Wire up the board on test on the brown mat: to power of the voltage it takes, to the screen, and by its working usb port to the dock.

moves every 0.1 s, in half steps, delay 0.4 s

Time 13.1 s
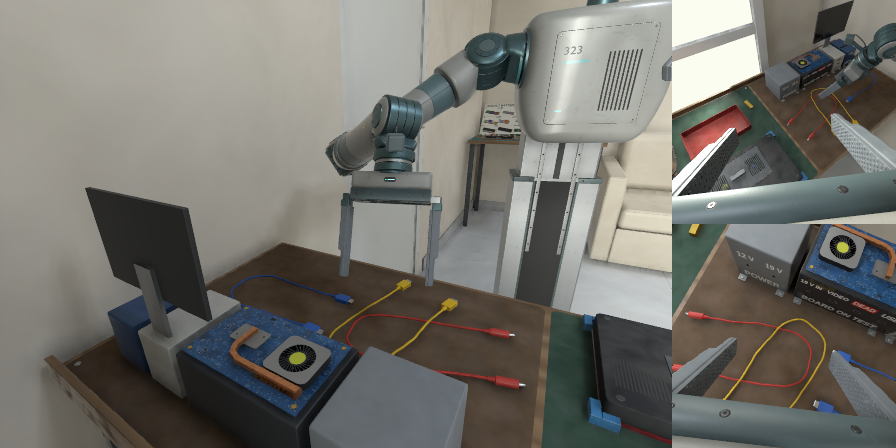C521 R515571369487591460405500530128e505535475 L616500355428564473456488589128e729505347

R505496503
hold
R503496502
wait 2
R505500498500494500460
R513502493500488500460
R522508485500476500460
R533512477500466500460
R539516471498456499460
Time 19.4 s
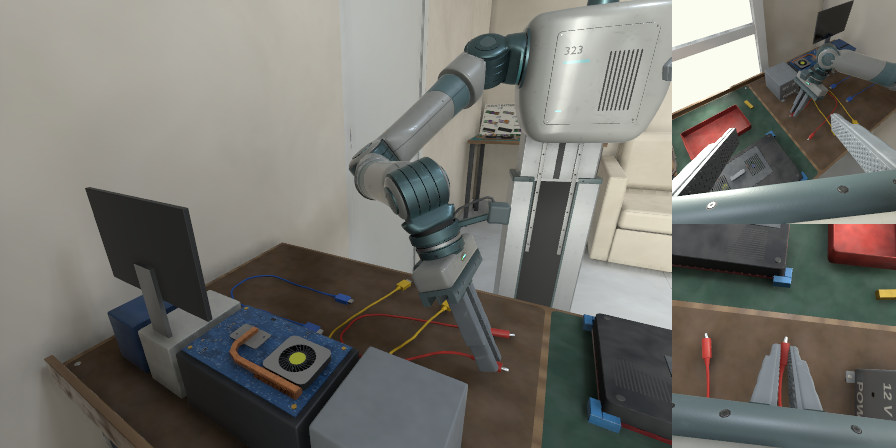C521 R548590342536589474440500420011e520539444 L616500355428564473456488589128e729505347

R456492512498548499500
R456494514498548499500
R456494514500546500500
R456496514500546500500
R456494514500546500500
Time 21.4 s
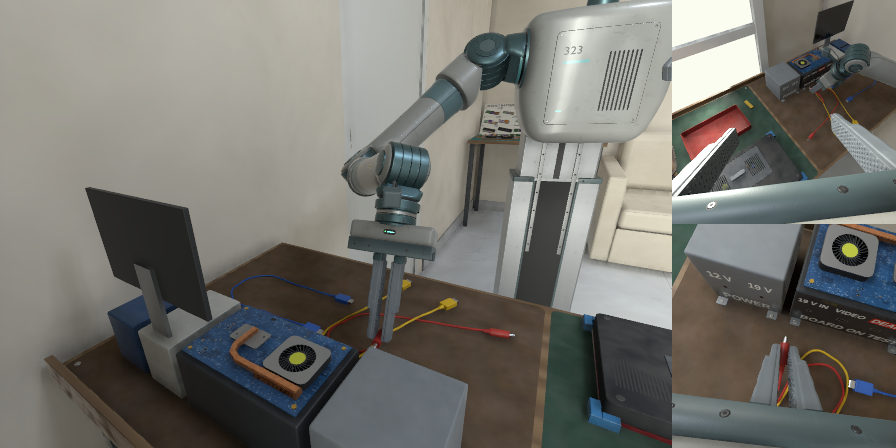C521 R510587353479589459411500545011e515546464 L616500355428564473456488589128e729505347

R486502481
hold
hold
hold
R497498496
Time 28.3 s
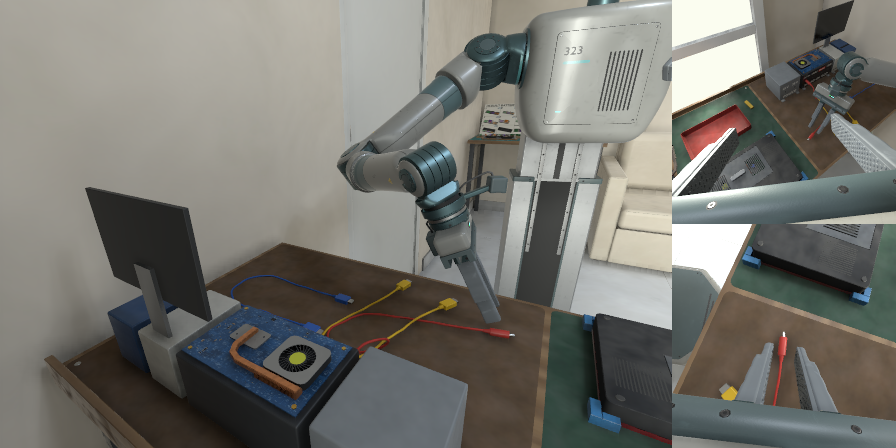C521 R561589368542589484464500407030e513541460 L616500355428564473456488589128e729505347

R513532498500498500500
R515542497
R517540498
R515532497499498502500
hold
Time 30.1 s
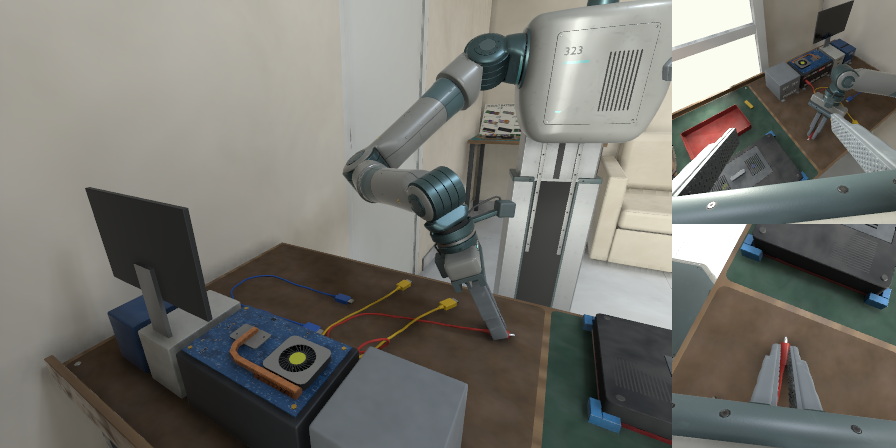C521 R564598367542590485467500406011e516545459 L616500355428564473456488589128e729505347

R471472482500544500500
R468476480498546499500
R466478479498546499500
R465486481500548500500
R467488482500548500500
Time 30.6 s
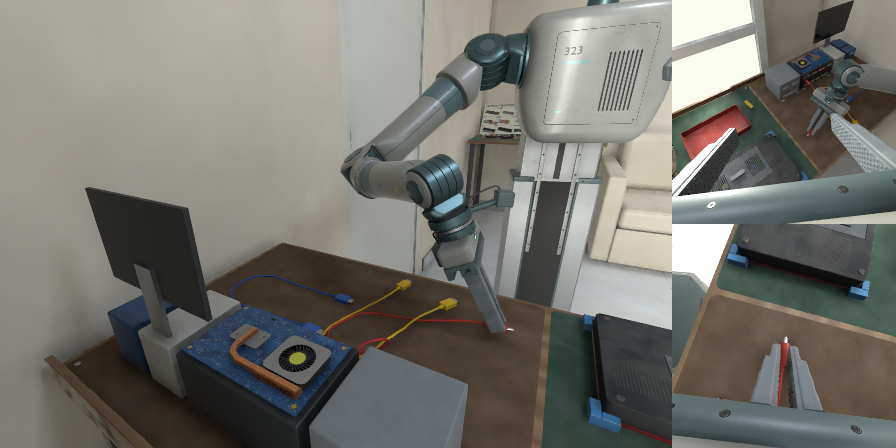C521 R562593365539590480454500411011e515544461 L616500355428564473456488589128e729505347

R465490481500548500500
R465492481498546499500
R463494480497546501500
R462494481499546502500
R461494480499548502500
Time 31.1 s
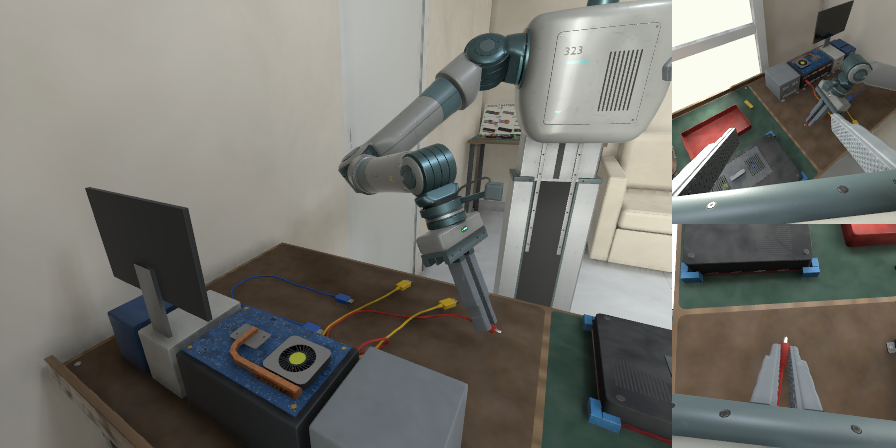C521 R554589360530590467426500433011e514544464 L616500355428564473456488589128e729505347

R461494480500548500500
R461494480500548500500
R461494480500548500500
R460494482499546502500
R460494482499546502500
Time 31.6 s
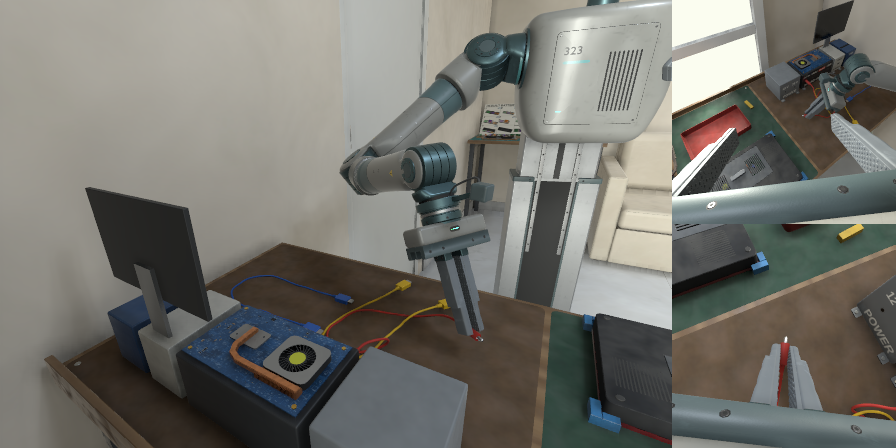C521 R546588356517589458407500462011e515545465 L616500355428564473456488589128e729505347

R460494482499546502500
R460494482497548501500
R461494483497548501500
R460494485499548502500
R461494483500546500500
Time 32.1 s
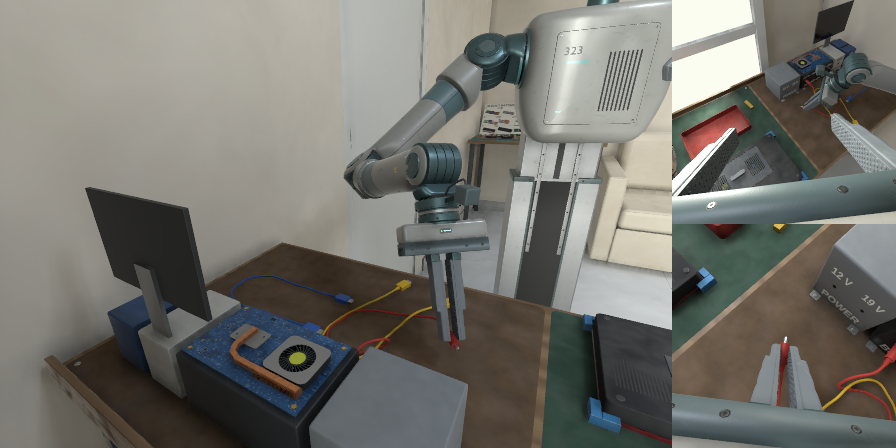C521 R537587351502589455400500496011e517547462 L616500355428564473456488589128e729505347

R461494483500546500500
R466496483499544502500
R469498483499540502500
R468500475499526502500
R467500468
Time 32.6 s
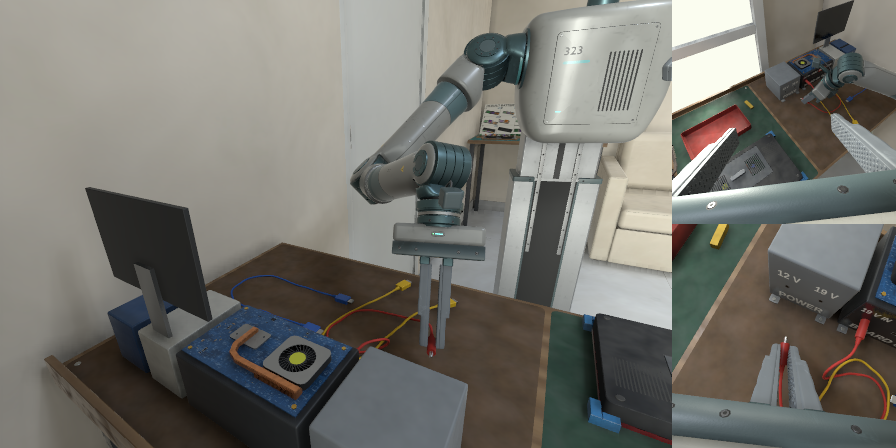C521 R528587347486589456405500531011e521550457 L616500355428564473456488589128e729505347

R469502465500504500500
R475504468
R484502480
hold
hold
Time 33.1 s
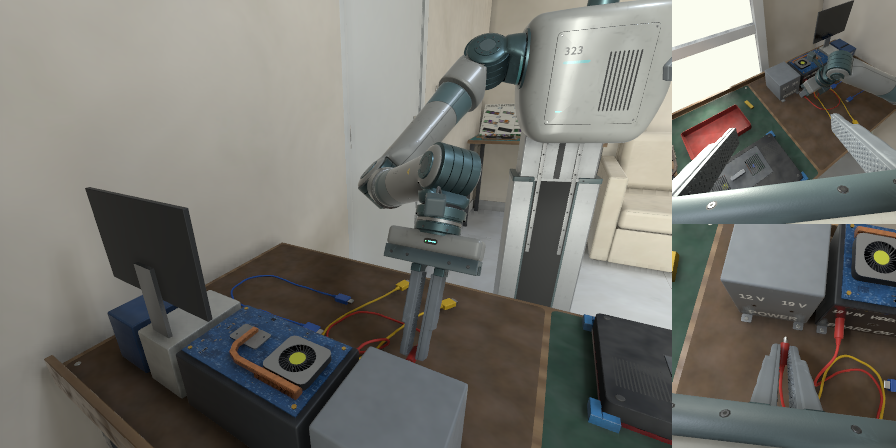C521 R521587342475589461416500554011e525550450 L616500355428564473456488589128e729505347

hold
hold
hold
R497498496
R494498490
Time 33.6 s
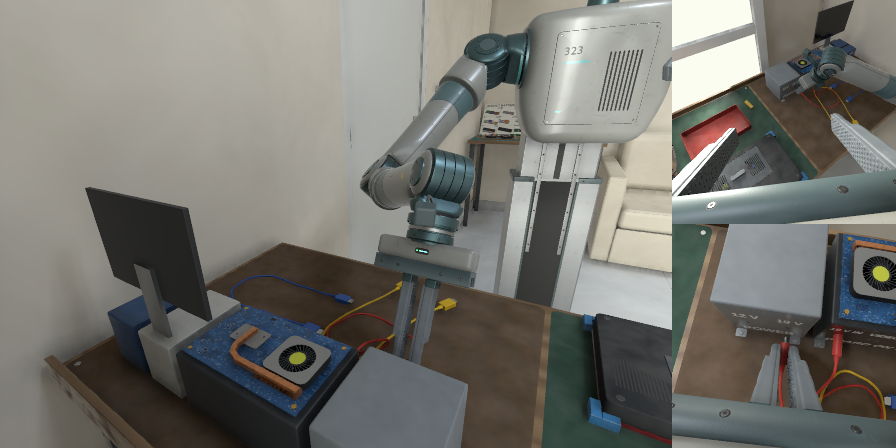C521 R517588338475589461416500554011e526549446 L616500355428564473456488589128e729505347

R493496487
R493496487
R494498490
R494498490
R492498489
R490496485
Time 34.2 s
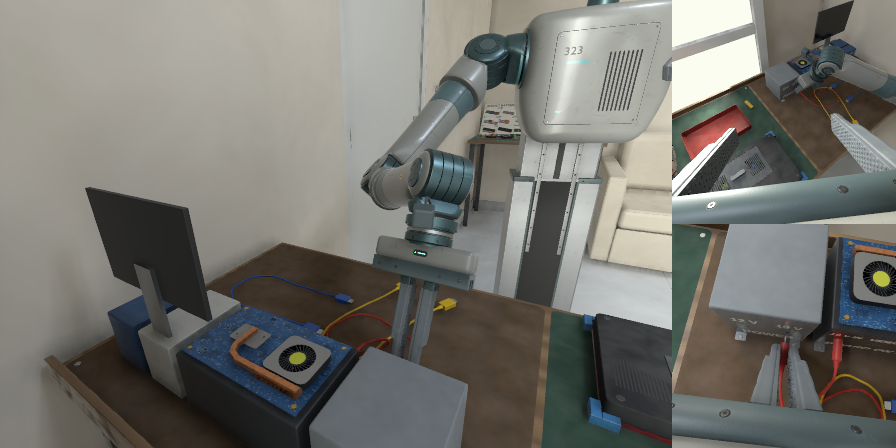C521 R516588336475589461416500554011e526548445 L616500355428564473456488589128e729505347

R487496479
R484498475
R486498476
R489498483
hold
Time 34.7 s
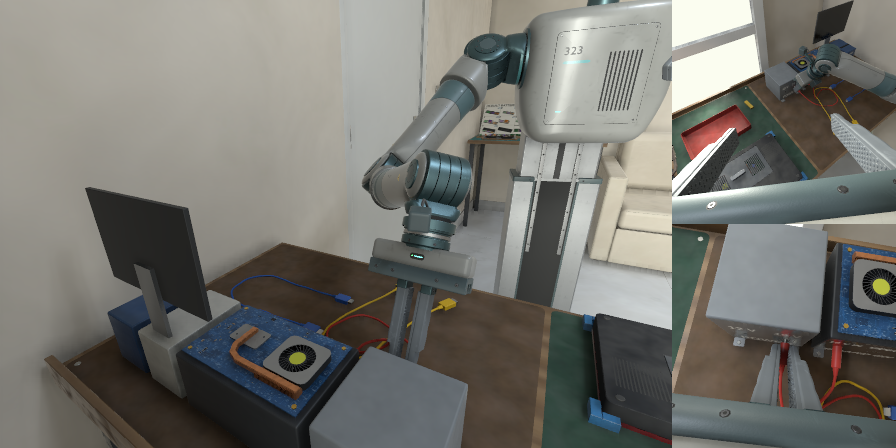C521 R515588334476589462416500554011e527547443 L616500355428564473456488589128e729505347

hold
R493498492
R499498497
R502498501
R503498502
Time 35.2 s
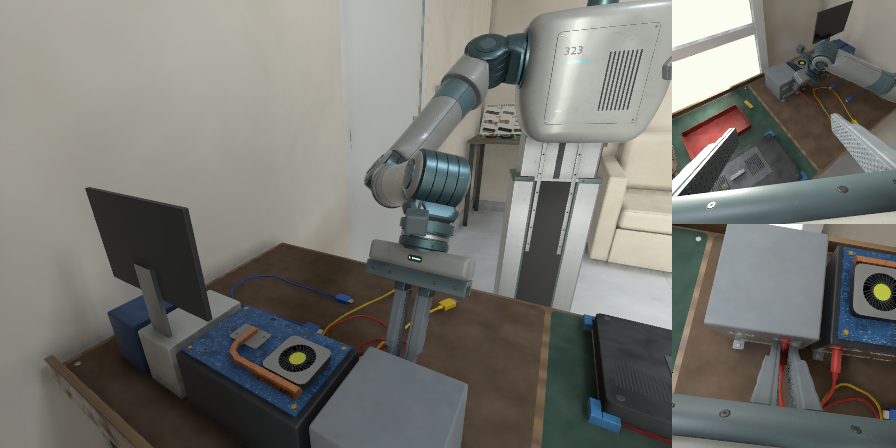C521 R514588333476590464416500554011e528545440 L617500356428564473456488589128e729505347

R503498502
R503498502497500501500
hold
hold
R503498502500500500516
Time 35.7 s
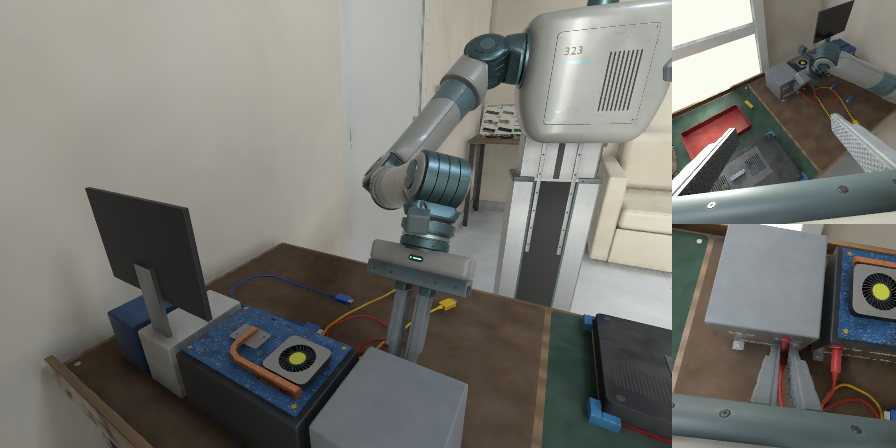C521 R514588333475589462416500554011e527546441 L616500355428564473456488589128e729505347

hold
hold
hold
R501494503
R503484506
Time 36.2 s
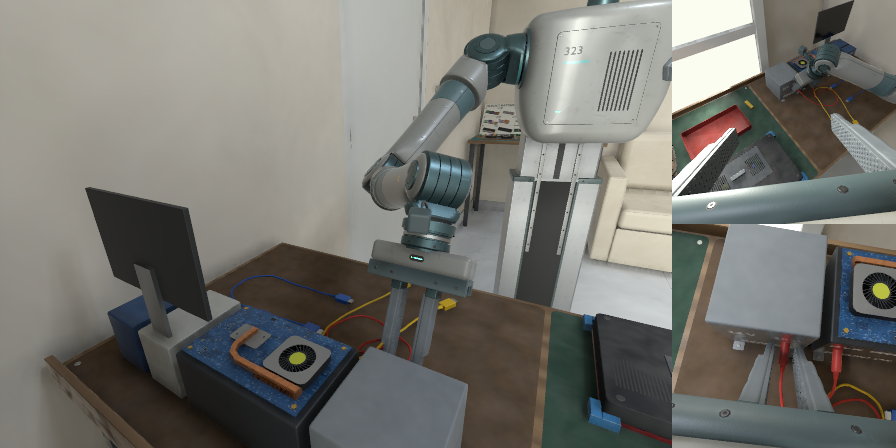C521 R514588333475589462416500554027e527547442 L616500355428564473456488589128e729505347

R508470514500498500500
R515456522500486500500
R518448530500474500509
R507454536500462500500
R492466539500456500500
R475482541501454498500
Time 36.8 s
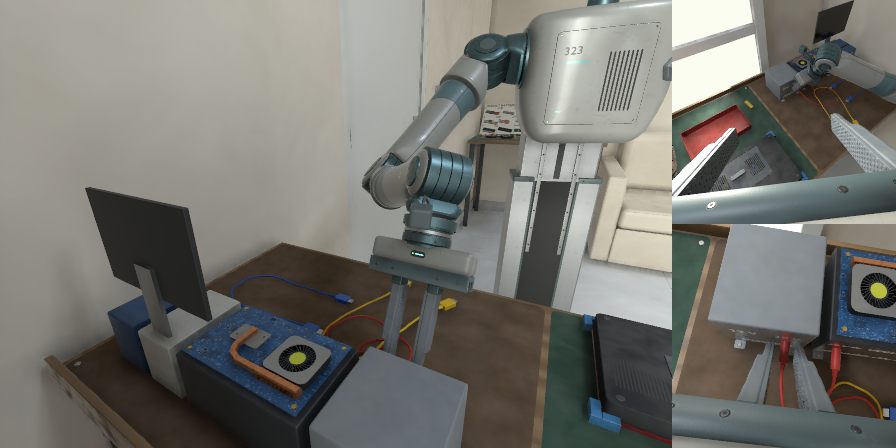C521 R515586334475589462416500554027e527547443 L616500355428564473456488589128e729505347

R465492542501452498500
R459498546501452498500
R456502546500452500500
R453500547500452500500
R453502547500452500500
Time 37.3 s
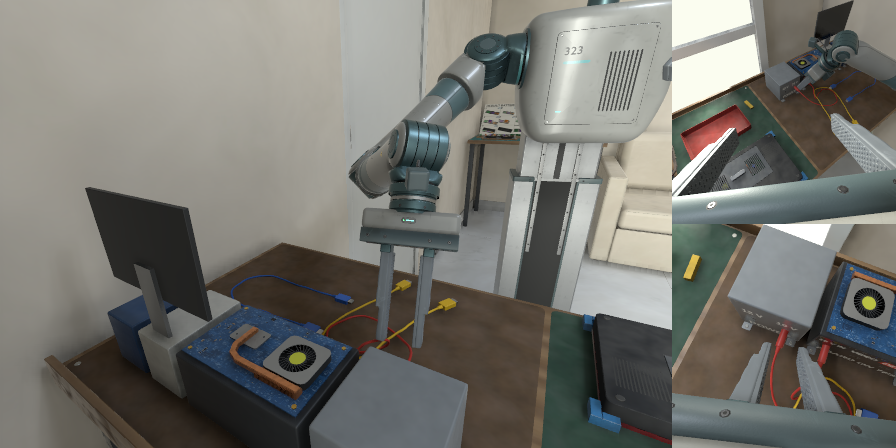C521 R515578341485589457405499531036e519543452 L616500355428564473456488589128e729505347

R452502549500452500500
R452502549500452500500
R452500549500452500500
R454500550500452500500
R453500552500452500500
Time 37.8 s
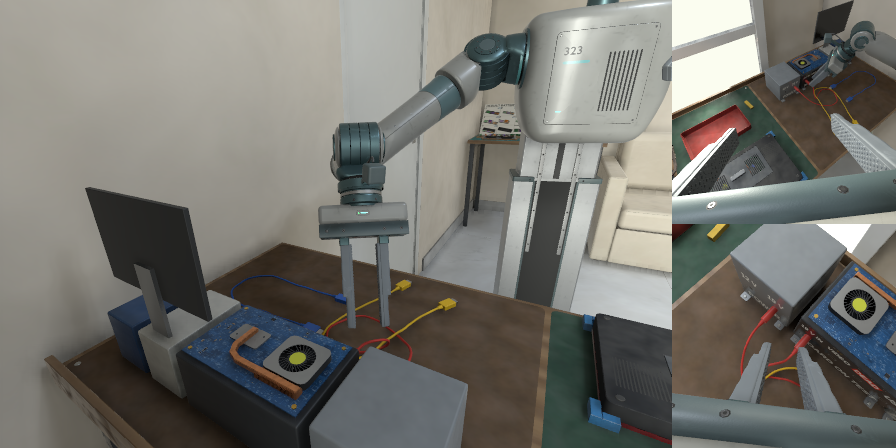C521 R505578350502589455400500495036e510538464 L616500355428564473456488589128e729505347

R454502550500452500500
R454504550500452500500
R458510547502452501500
R459516546501452503500
R462524543501452503500
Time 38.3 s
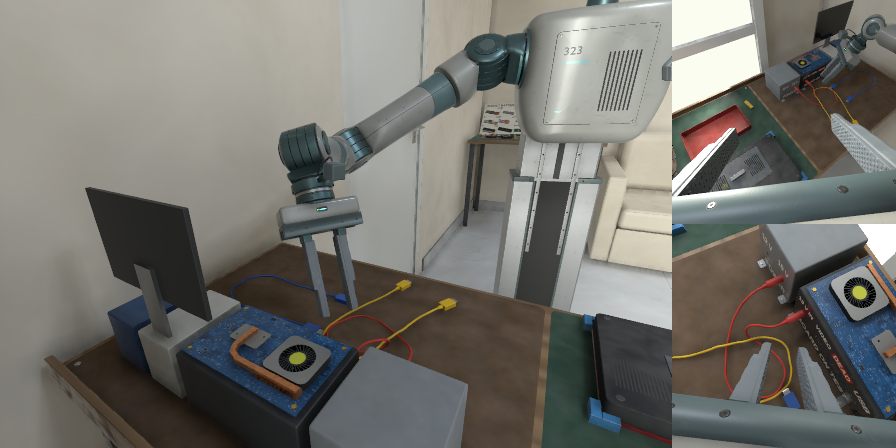C521 R495579361518589458408500461036e505532470 L616500355428564473456488589128e729505347

R467530539499454502500
R472536535500456500500
R480532528500464500500
R487524520501474503500
R496512511
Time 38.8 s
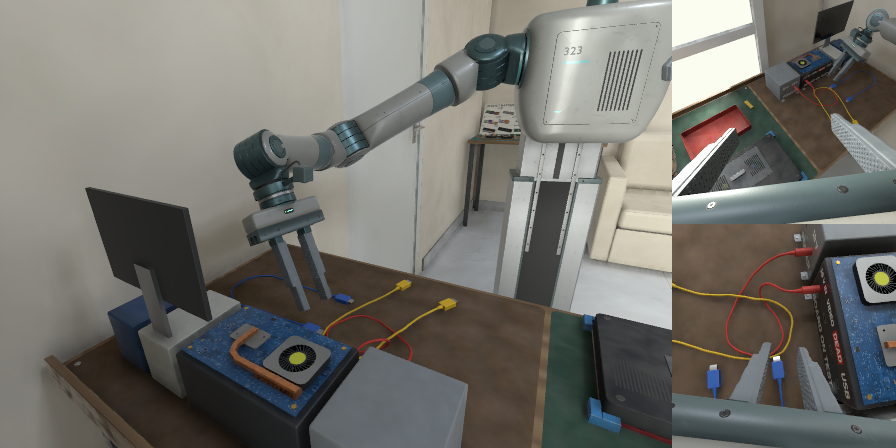C521 R485582371531589468428500431036e503528468 L616500355428564473456488589128e729505347

hold
hold
R501498503500500500500
hold
hold
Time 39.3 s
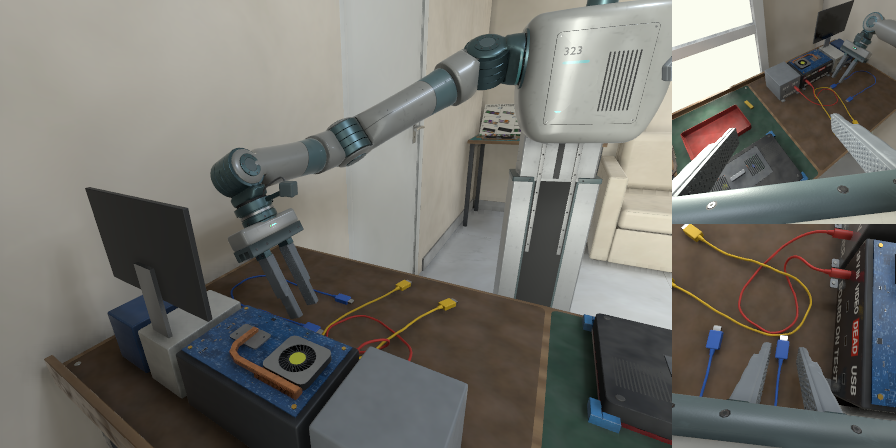C521 R480589376538589476447500415036e504526462 L616500355428564473456488589128e729505347

hold
R505504498
R508514498
R514530496500502500500
R514540496500504500500
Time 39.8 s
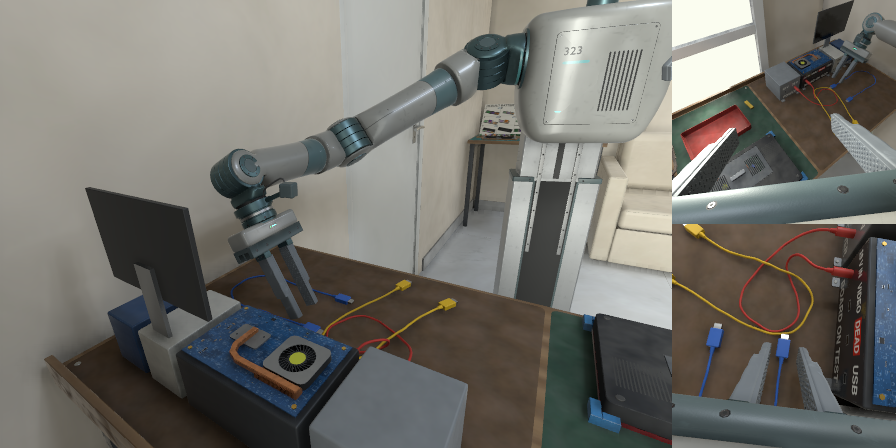C521 R480589376538589476447500415036e504526462 L616500355428564473456488589128e729505347

R514540496
R511530497
R508518498
hold
hold
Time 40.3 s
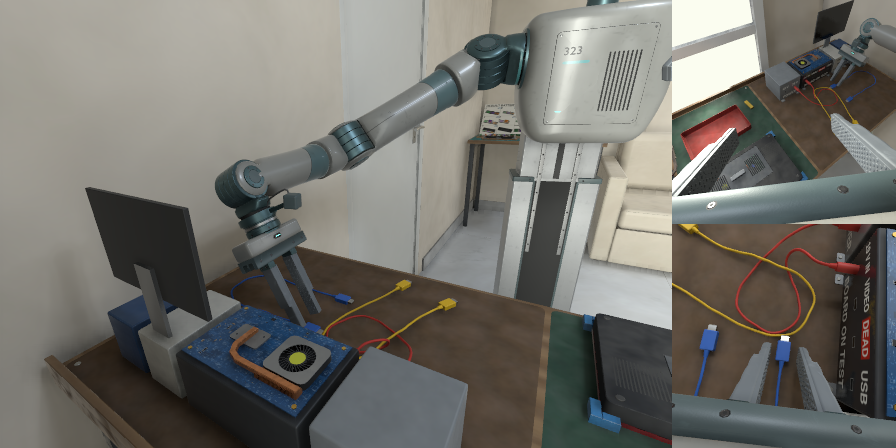C521 R481595375538589476446500416036e505528461 L616500355428564473456488589128e729505347

R503496502499500502464
hold
hold
hold
hold
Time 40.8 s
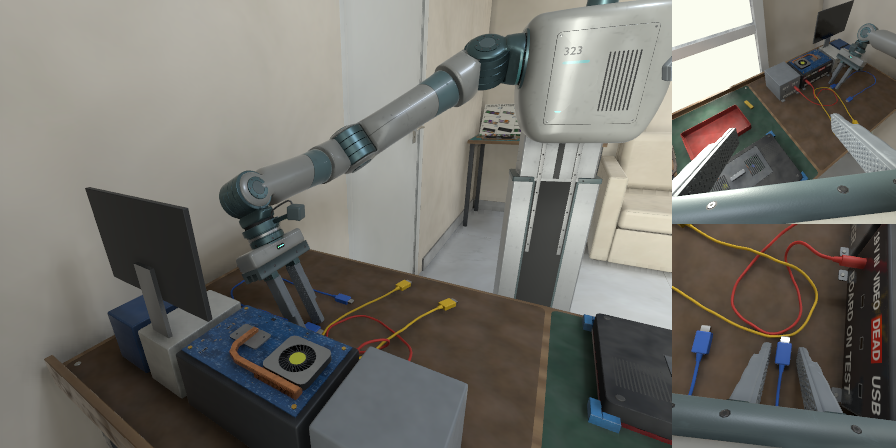C521 R482598375538589476446500416036e507530460 L616500355428564473456488589128e729505347

hold
R502486501500502500500
R502478501500506500500
R500474500500518500500
R500480500500530500500
R498484499500540500500
R497486498500544500500e492506544
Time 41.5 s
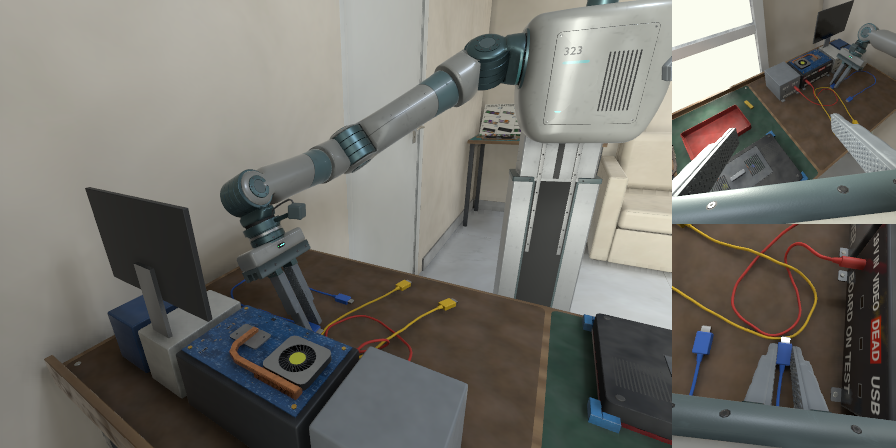C521 R482597375537589475445500416019e506530461 L616500355428564473456488589128e729505347

R497486498500546500500e492504544
R496484500498546499500
R497484498498546499500
R496486500498546499500
R496486500500546500500
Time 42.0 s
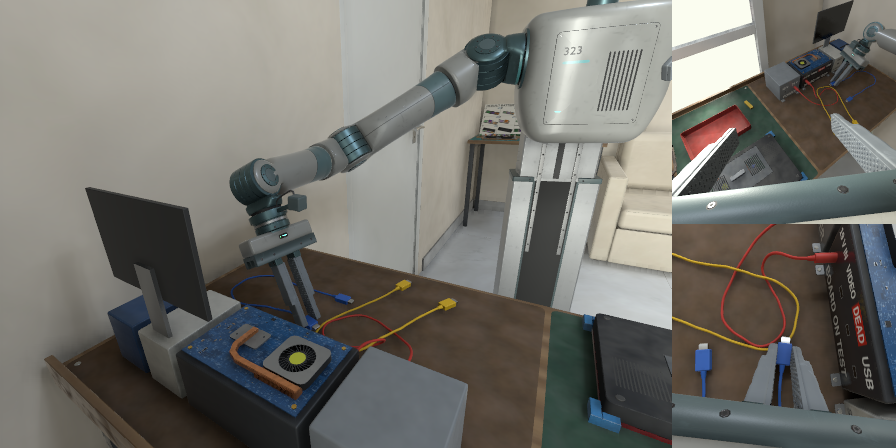C521 R481594374530590468426500432019e505531469 L616500355428564473456488589128e729505347

R493486501500548500500
R493486501500548500500
R495488502500548500500
R495488502500546500500
R494488503500546500500
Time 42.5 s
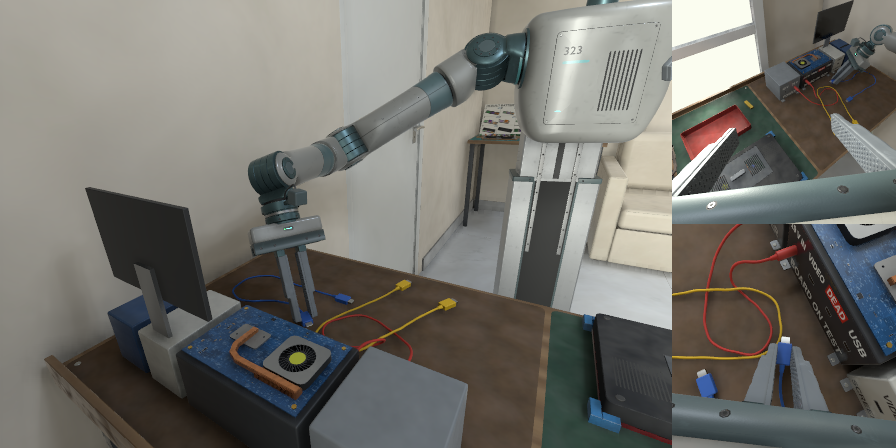C521 R480592374517590459408500461019e503532479 L616500355428564473456488589128e729505347

R492486502498546499500
R491486504498546499500
R490486506500548500500
R490486506500548500500
R490488506500548500500
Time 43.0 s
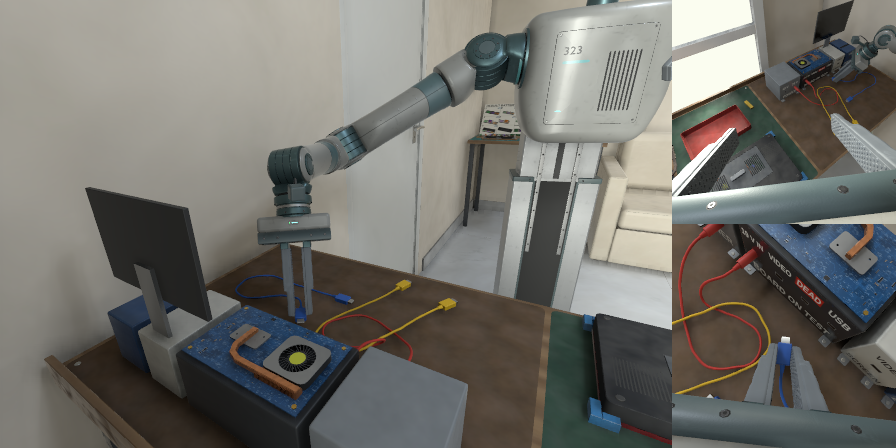C521 R478589374502590456400500496019e503533485 L616500355428564473456488589128e729505347

R489490503500546500500
R488492500500546500500
R487494495500542500500
R483496489502532501500
R479498479502522501500
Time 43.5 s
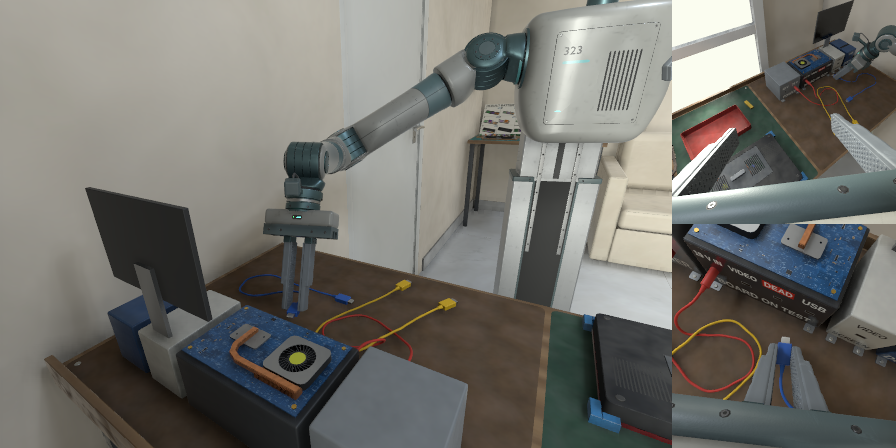C521 R475587375487589457405500531019e503534487 L616500355428564473456488589128e729505347

R477500471
R480502470499504502500
R488500480
hold
R499496497
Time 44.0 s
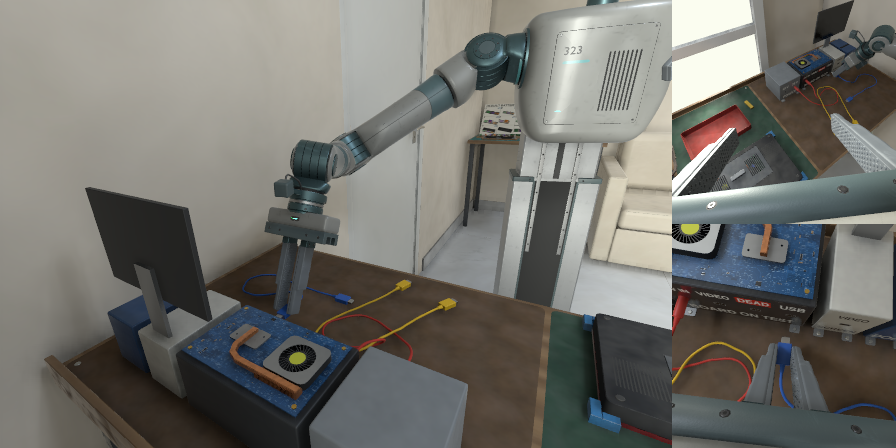C521 R471587372477590463416500553019e505536481 L616500355428564473456488589128e729505347

hold
hold
hold
hold
R499496497
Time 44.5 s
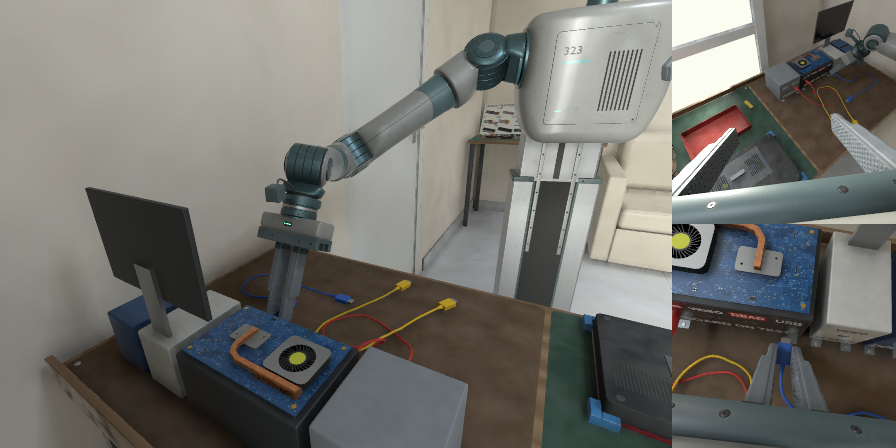C521 R469587369476589462416500554019e506537477 L616500355428564473456488589128e729505347

R495496493
R492496489
R493498487
R494498490
R494496490
R494496490
R492496486
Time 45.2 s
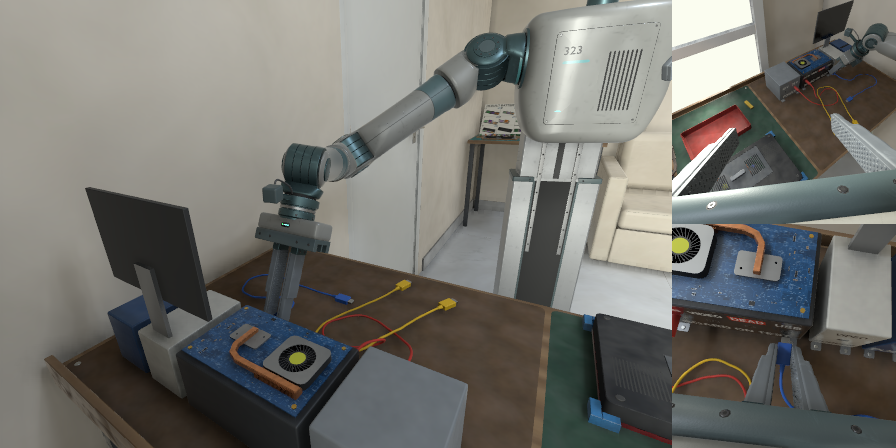C521 R468587368476589462416500554019e506537475 L616500355428564473456488589128e729505347

R488496480
R483498472
hold
R486498476
hold
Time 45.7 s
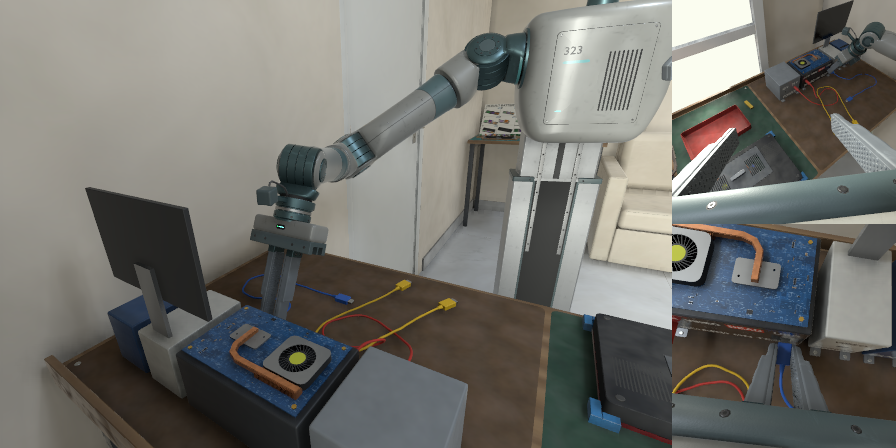C521 R466587366476590463416500554019e507536472 L616500355428564473456488589128e729505347

hold
R495498493
R498498499
R502498501
R503498504
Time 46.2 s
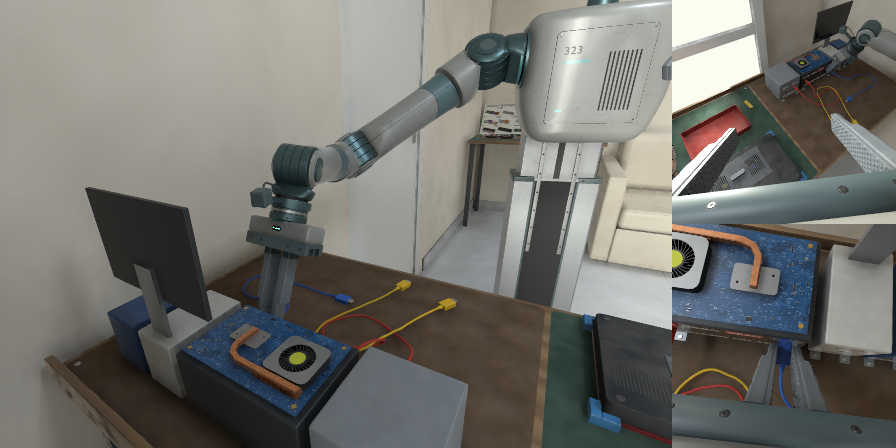C521 R466587364477591465416500554019e507536468 L617500356428564473456488589128e729505347

hold
hold
hold
R504496500500500500515
hold
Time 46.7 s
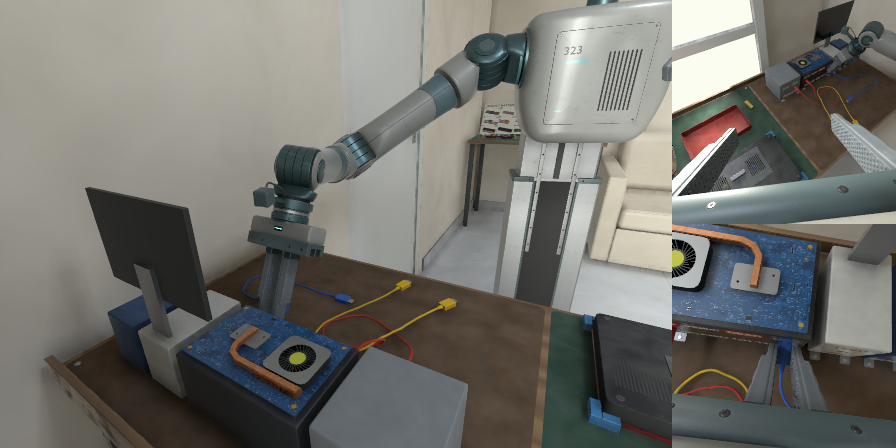C521 R466587364476590463416500554019e507536470 L616500355428564473456488589128e729505347

R503496502
hold
R504490505
R508476511
R512464516500494500500
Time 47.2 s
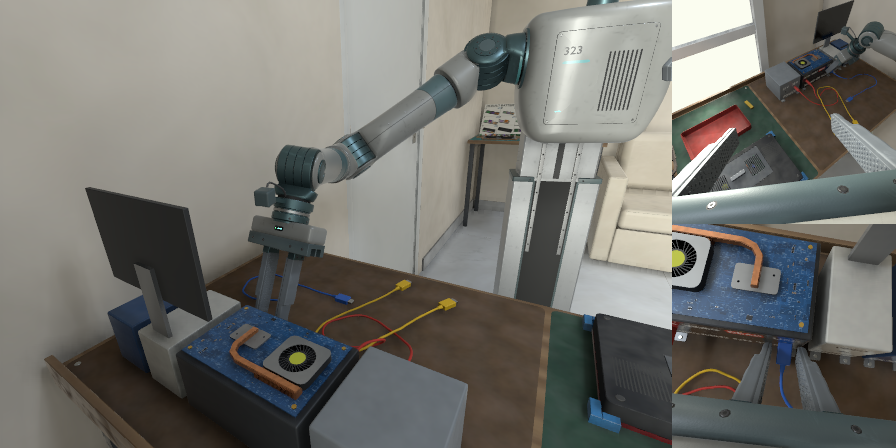C521 R466587364476590463416500554034e507536471 L616500355428564473456488589128e729505347

R517458519500480500500
R522458522500466500500
R528462524500458500500
R532470525500454500503
R536480522500452500500
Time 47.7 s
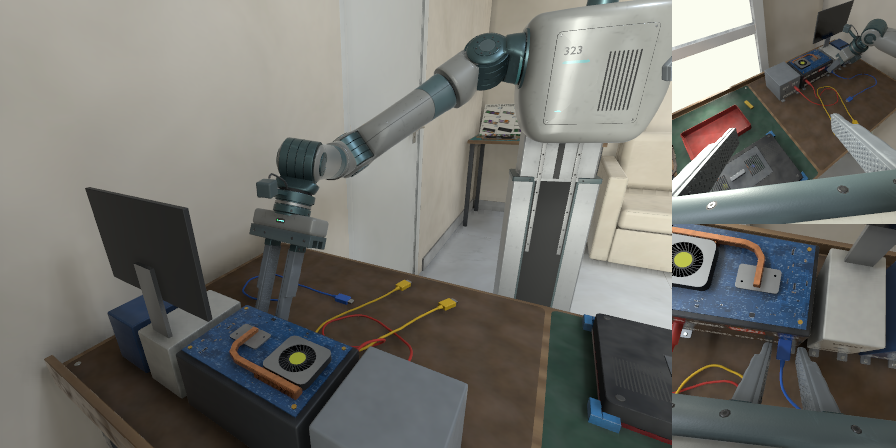C521 R467584366477590462415500552034e506535473 L616500355428564473456488589128e729505347

R538488521500450500500
R542494519498450499500
R543496522499450497500
R546498523501450498500
R546498523500452500500
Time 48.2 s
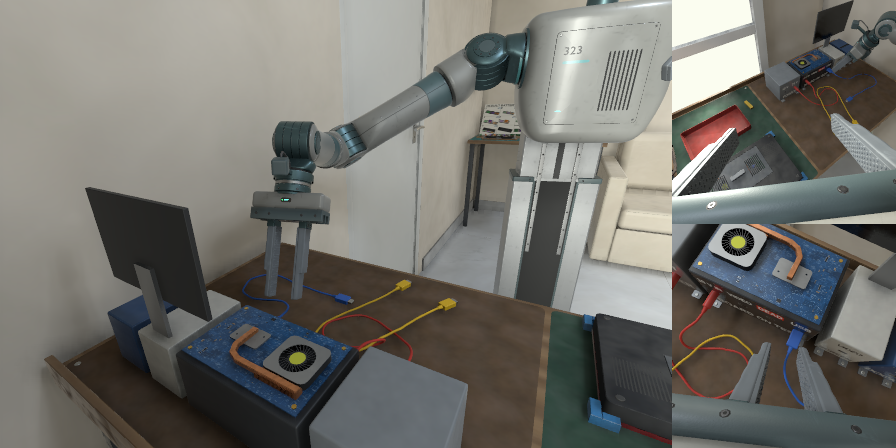C521 R473578371489590457403499523037e502531481 L616500355428564473456488589128e729505347

R548500524500452500500
R548500524500452500500
R547498526500450500500
R547498526500450500500
R547500526500450500500
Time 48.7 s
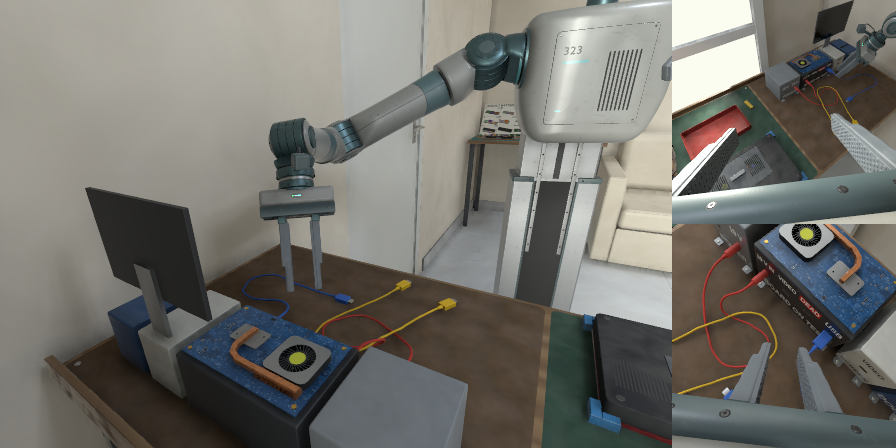C521 R482578375506590456401500487037e501529486 L616500355428564473456488589128e729505347

R549500527500452500500
R549500527501452498500
R548500529501452498500
R546500528500450500500
R545500527500450500500
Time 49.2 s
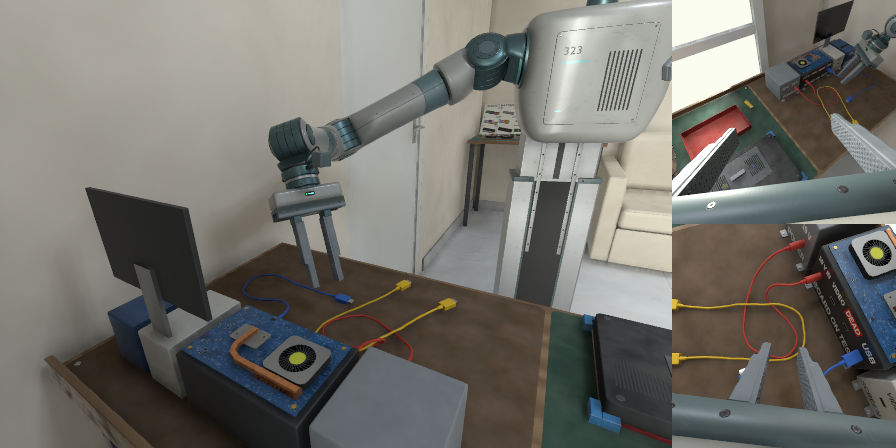C521 R491578380521590461412500452037e500527489 L616500355428564473456488589128e729505347

R546498528500450500500
R545500530500452500500
R545500530500452500500
R544500529500452500500
R544498529500450500500
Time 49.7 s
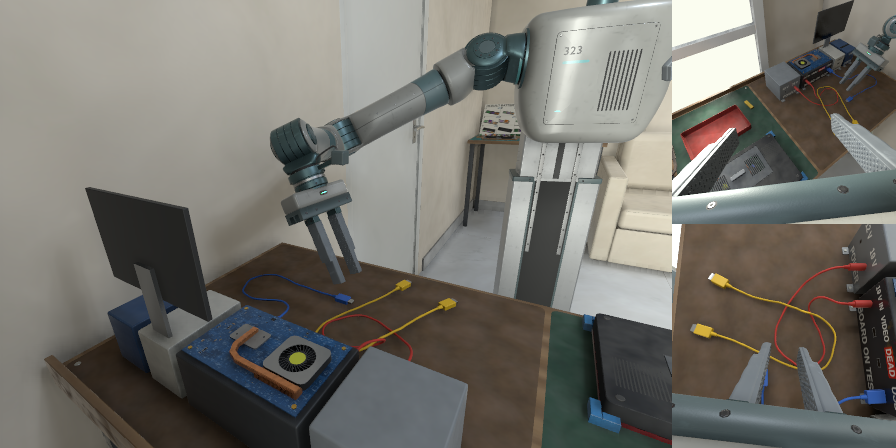C521 R501579386534590471436500423037e500527488 L616500355428564473456488589128e729505347

R543500530500450500500
R543500530502450501500
R543500530502452501500
R543502530500452500500
R541504529500452500500
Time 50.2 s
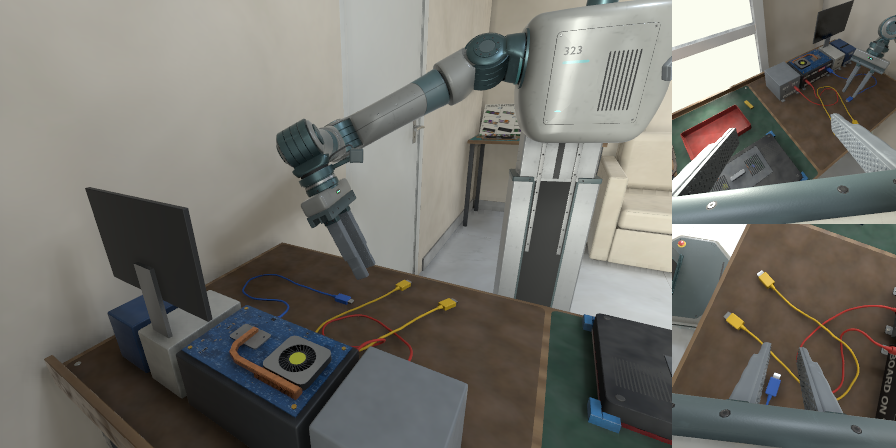C521 R510579392542590485467500406037e500527486 L616500355428564473456488589128e729505347

R537506528500450500500
R536510527500450500500
R534514526500450500500e501494473
R532518525500452500500e497486473
R529520525500452500500e498488474
